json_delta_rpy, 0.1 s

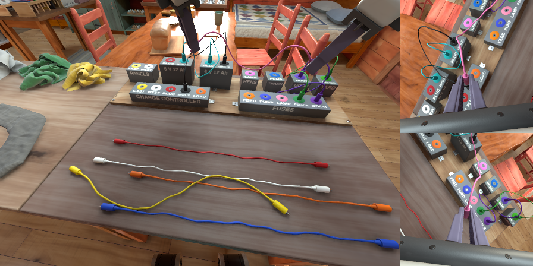R 504 -269 212, 43 7 -90, 61 -76 23, 13. L 628 19 211, 35 -24 -91, -87 -45 -22, 13. Base. Head 0 49. Camera 148 0 378, 66 0 -75, 0 -100 0

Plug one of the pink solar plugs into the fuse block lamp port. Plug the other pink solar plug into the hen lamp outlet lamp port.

{"right": {"position": {"x": 13.0, "y": -4.8, "z": 0.1}, "rotation": {"roll": 2.3, "pitch": -2.2, "yaw": -1.8}, "grip": 0.00}, "left": {"position": {"x": 9.7, "y": -21.6, "z": 0.7}, "rotation": {"roll": -3.0, "pitch": -1.1, "yaw": 1.5}, "grip": 0.00}}
